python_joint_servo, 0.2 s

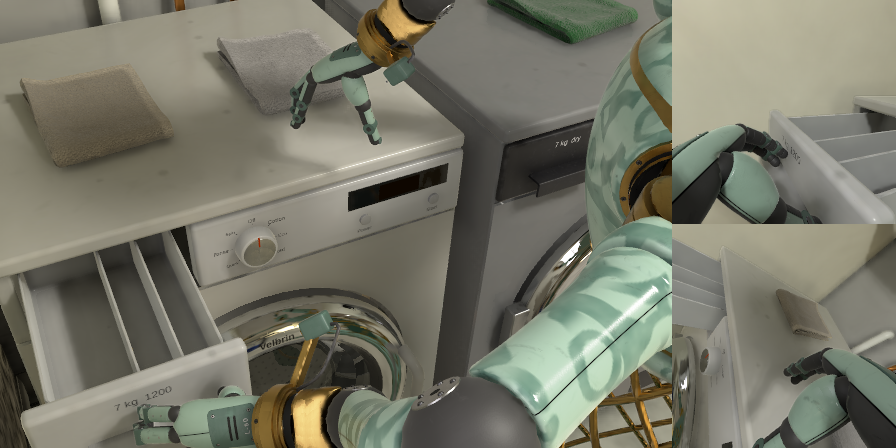R joints 153 -14 20 107 -54 -15 75, 440 -46 912, 0 0 -100, 100 0 0, 81, tips 13 -10 103, 18 89 104, 3 90 105. L joints 100 70 30 115 -26 53 8, 448 292 793, 66 -43 -62, -63 -76 -14, 65, tips 13 -1 105, 18 -78 105, 4 -78 105. Torso joints 605. Camera 138 640 1379, 31 -71 -63, -92 -40 0
right.servo_j([2.671, -0.249, 0.356, 1.862, -0.951, -0.264, 1.312])
right.gripper.move(0.081)
right.move_thumb(0.013, -0.010, 0.103)
right.move_index(0.018, 0.089, 0.104)
right.move_middle(0.003, 0.090, 0.105)
left.servo_j([1.753, 1.222, 0.522, 2.012, -0.458, 0.923, 0.147])
left.gripper.move(0.065)
left.move_thumb(0.013, -0.001, 0.105)
left.move_index(0.018, -0.078, 0.105)
left.move_middle(0.004, -0.078, 0.105)
torso.move(0.605)

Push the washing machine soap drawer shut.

right.servo_j([2.670, -0.248, 0.357, 1.861, -0.951, -0.266, 1.311])
left.servo_j([1.723, 1.126, 0.559, 1.979, -0.395, 0.956, 0.172])
left.move_thumb(0.013, 0.000, 0.105)
left.move_index(0.018, -0.079, 0.105)
left.move_middle(0.004, -0.079, 0.105)
